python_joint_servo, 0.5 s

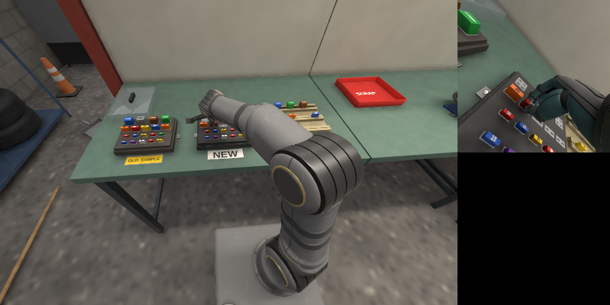R joints -26 9 -1 103 -34 33 50, 523 170 54, 11 -1 -99, 99 -2 11, 2, tips 12 34 103, 20 48 105, 5 48 105. Torso joints 403. Base. Camera 13 152 505, 62 -5 -78, -8 -100 0
arm.servo_j([-0.455, 0.155, -0.015, 1.801, -0.600, 0.571, 0.865])
arm.gripper.move(0.002)
arm.move_thumb(0.012, 0.034, 0.103)
arm.move_index(0.020, 0.048, 0.105)
arm.move_middle(0.005, 0.048, 0.105)
torso.move(0.403)
base.move(0.000, 0.000, 0.000)

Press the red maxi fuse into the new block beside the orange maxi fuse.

arm.servo_j([-0.443, 0.142, -0.004, 1.769, -0.551, 0.622, 0.806])
arm.gripper.move(0.008)
arm.move_thumb(0.012, 0.030, 0.103)
arm.move_index(0.020, 0.051, 0.106)
arm.move_middle(0.006, 0.051, 0.105)
